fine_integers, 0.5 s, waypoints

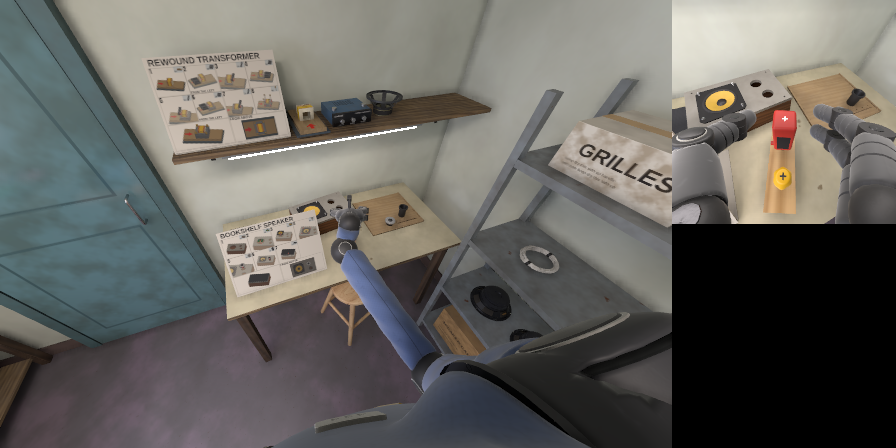R 860 -359 1046, 77 -34 -54, -40 -91 0, 74, tips 0 -49 177, 15 48 178, -15 48 178. Base. Head -20 44. Camera 132 -33 1753, 67 -24 -70, -34 -94 0
86013,-35943,104556,25394,-5405,13937,7433,0,-4893,17660,1517,4794,17809,-1517,4786,17813,0,0,0,-3462,7757

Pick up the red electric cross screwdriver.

85781,-35831,104067,25390,-5409,13905,7465,0,-4904,17661,1517,4835,17812,-1517,4828,17816,-4,1,0,-3459,7757
